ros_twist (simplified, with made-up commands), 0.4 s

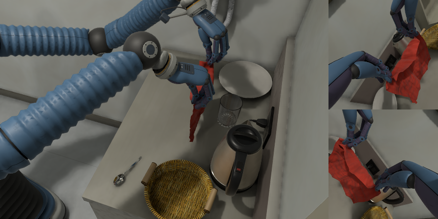R 829 445 1000, 17 10 -98, 86 48 20, 0, tips 15 35 144, 23 45 143, 6 46 143, -11 42 138. L 800 620 1000, 19 -5 -98, -95 25 -20, 0, tips 14 -31 144, 23 -43 143, 6 -44 142, -10 -41 137. Camera 1013 -76 1613, -31 56 -77, 88 48 -1

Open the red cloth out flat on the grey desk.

right_twist: {linear: {x: -0.060, y: -0.009, z: -0.099}, angular: {x: -0.04, y: 0.07, z: 0.00}}
right_gripper: {position: 0.000}
right_thumb: {thumb_x: 0.000, thumb_y: 0.000, thumb_z: 0.000}
right_index: {index_x: 0.000, index_y: 0.000, index_z: 0.000}
right_middle: {middle_x: 0.000, middle_y: 0.000, middle_z: 0.000}
right_ring: {ring_x: 0.000, ring_y: 0.000, ring_z: 0.000}
left_twist: {linear: {x: -0.055, y: -0.006, z: -0.099}, angular: {x: 0.02, y: 0.06, z: 0.00}}
left_gripper: {position: 0.000}
left_thumb: {thumb_x: 0.000, thumb_y: 0.000, thumb_z: 0.000}
left_index: {index_x: 0.000, index_y: 0.000, index_z: 0.000}
left_middle: {middle_x: 0.000, middle_y: 0.000, middle_z: 0.000}
left_ring: {ring_x: 0.000, ring_y: 0.000, ring_z: 0.000}
